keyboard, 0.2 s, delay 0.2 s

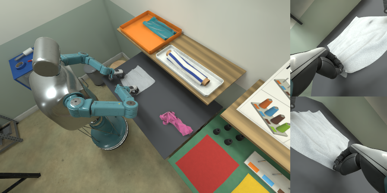R -238 1058 656, 1 100 1, 80 -2 59, 0, tips 17 41 123, 22 55 125, 5 55 124. L -375 1056 845, 2 100 1, -80 2 -60, 0, tips 14 -46 121, 22 -54 124, 4 -56 124. Base. Camera 1073, -11 86 50, 99 13 0

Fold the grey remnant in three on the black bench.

L> r3 s1 z32 thumb -1 2 0 index 0 -2 0 middle 0 -3 1
